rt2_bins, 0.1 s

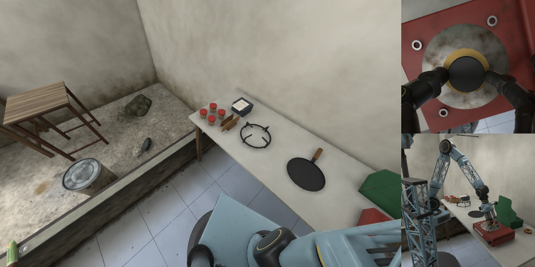R 331 -471 123, 20 -19 -96, -64 -77 1, 49, tips 0 -40 176, 30 94 177, 0 33 178, -30 102 174. Base. Camera 4 240 757, 52 30 -80, 50 -87 0

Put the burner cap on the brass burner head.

0 128 128 128 128 128 128 197 128 118 131 128 127 128 128 137 131 128 126 129 128 128 128
